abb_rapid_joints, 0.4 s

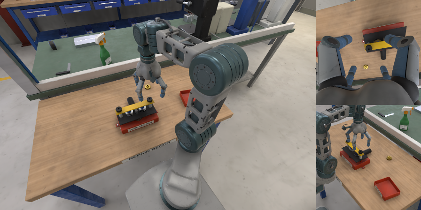R joints 47 -56 -7 107 0 80 -21, 461 -81 221, 0 0 -100, 87 49 0, 120, tips 0 -69 157, 70 0 157, 0 70 157, -70 0 157. Torso joints 562. Base. Camera 7 125 690, 56 -31 -76, -48 -88 0
MoveAbsJ [47.3,-55.6,-6.9,107.2,0.4,79.9,-21.3], vmax, fine, tool0;
g_MoveTo 120.1;
Set_thumb [0.0,-69.2,157.5];
Set_index [69.9,0.0,157.3];
Set_middle [0.0,69.9,157.3];
Set_ring [-69.9,0.0,157.3];
Set_torso [561.8];
Set_base [0.0,0.0,0.0];

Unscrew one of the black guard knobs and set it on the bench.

MoveAbsJ [44.4,-51.2,-7.8,109.3,-0.4,78.7,21.4], vmax, fine, tool0;
g_MoveTo 83.1;
Set_thumb [0.0,-49.6,157.5];
Set_index [49.8,0.0,157.3];
Set_middle [0.0,49.8,157.3];
Set_ring [-49.8,0.0,157.3];
Set_base [0.1,0.0,0.0];
